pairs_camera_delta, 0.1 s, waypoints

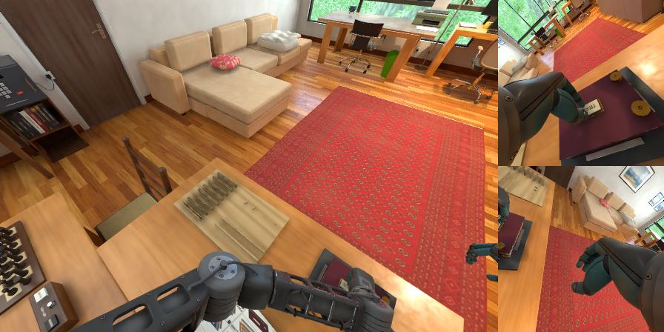R 664 290 534, 1 67 75, -40 -68 61, 33, tips 15 23 124, 24 71 125, 6 71 125, -10 40 66. L 344 408 621, -1 66 76, -56 62 -55, 0, tips 15 -37 124, 16 -60 125, 6 -44 67, -10 -41 59. Base. Camera 818, 0 -66 -75

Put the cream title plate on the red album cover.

R: position x=+1 y=+1 z=+0 thumb thumb_x=+0 thumb_y=+0 thumb_z=+0 index index_x=+1 index_y=+0 index_z=+0 middle middle_x=+0 middle_y=+1 middle_z=+0 ring ring_x=+0 ring_y=+0 ring_z=-1 | L: position x=+0 y=+1 z=+1 thumb thumb_x=+1 thumb_y=-6 thumb_z=-2 index index_x=+1 index_y=+5 index_z=-2 middle middle_x=+0 middle_y=+0 middle_z=+0 ring ring_x=+0 ring_y=+0 ring_z=+1 | base forward=+0 left=+0 turn_left=+0.0
